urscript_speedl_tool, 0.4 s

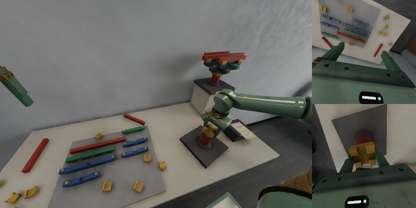R 297 464 359, 1 100 1, -53 0 85, 58. L -389 159 193, 0 100 0, -92 0 -39, 110. Base. Head -23 38. Camera 598, 0 62 79, 100 0 0

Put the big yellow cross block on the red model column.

speedl(in_tool([0.011, 0.003, 0.025, 0.00, 0.00, 0.00]), a=5) # right
rq_move(145) # right
speedl(in_tool([0.000, 0.000, 0.000, 0.00, 0.00, 0.00]), a=5) # left
rq_move(0) # left
set_base([0.000, 0.000, 0.000])
set_head([0.00, 0.00])
